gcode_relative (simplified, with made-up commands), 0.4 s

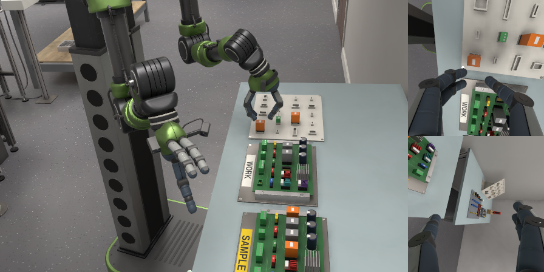R 460 -583 258, 67 -62 -41, 30 -28 91, 126, tips 0 -75 146, 12 74 147, -12 74 147. L 414 0 79, -4 -2 -100, 97 25 -4, 32, tips 0 25 145, 12 -24 147, -12 -24 146. Base. Camera 767 -1145 787, -37 75 -54, 92 39 -8

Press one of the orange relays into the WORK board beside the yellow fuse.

T2 G91 G1 X-5.5 Y12.0 Z-9.6 A-0.2 B0.0 C-0.6 S32.2
